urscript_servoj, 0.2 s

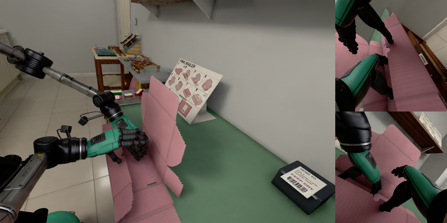R joints 48 32 -98 106 -41 -83 106, 470 -35 90, 71 -1 -71, 71 -2 71, 96, tips 15 -14 122, 21 106 124, 4 107 125, -13 107 122, -28 104 102. L joints 43 37 -68 90 59 -36 -42, 492 44 12, 36 2 -93, -17 98 -4, 96, tips 12 15 120, 20 -106 124, 4 -106 125, -13 -107 122, -28 -104 102. Torso joints 316. Base. Camera 375 -423 457, 43 76 -49, 89 -44 9
servoj([0.8367, 0.5570, -1.7052, 1.8475, -0.7153, -1.4514, 1.8477]) # right
rq_move(0) # right
set_thumb([0.015, -0.014, 0.122]) # right
set_index([0.021, 0.106, 0.124]) # right
set_middle([0.004, 0.107, 0.125]) # right
set_ring([-0.013, 0.107, 0.122]) # right
set_little([-0.028, 0.104, 0.102]) # right
servoj([0.7565, 0.6377, -1.1939, 1.5710, 1.0310, -0.6222, -0.7322]) # left
rq_move(0) # left
set_thumb([0.012, 0.015, 0.120]) # left
set_index([0.020, -0.106, 0.124]) # left
set_middle([0.004, -0.106, 0.125]) # left
set_ring([-0.013, -0.107, 0.122]) # left
set_little([-0.028, -0.104, 0.102]) # left
set_torso([0.316])
set_base([0.000, 0.000, 0.0000])

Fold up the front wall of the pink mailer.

servoj([0.8221, 0.5705, -1.7120, 1.8992, -0.7504, -1.4979, 1.8275]) # right
rq_move(22) # right
set_thumb([0.017, -0.008, 0.123]) # right
set_index([0.022, 0.106, 0.124]) # right
set_ring([-0.012, 0.106, 0.122]) # right
servoj([0.7516, 0.6256, -1.2077, 1.5437, 1.0336, -0.6270, -0.7444]) # left
rq_move(12) # left
set_thumb([0.018, 0.011, 0.122]) # left
set_index([0.028, -0.100, 0.126]) # left
set_base([0.000, 0.000, -0.0001])
